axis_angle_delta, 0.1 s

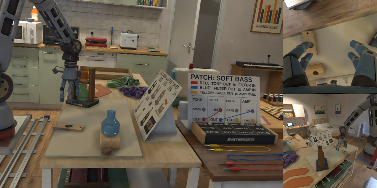R 573 265 137, 0 0 -100, 25 97 0, 106, tips 18 -61 146, 18 61 146, -18 61 146, -18 -61 147. Base. Camera 663 -1099 547, 19 95 -27, 98 -17 8

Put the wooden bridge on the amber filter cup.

position: 0.1 -4.7 -3.1; rotation: -0.87 -0.30 -0.38 0.3; gripper: 10.6; thumb: 0.0 0.0 0.0; index: 0.0 0.0 0.0; middle: 0.0 0.0 0.0; ring: 0.0 0.1 0.0
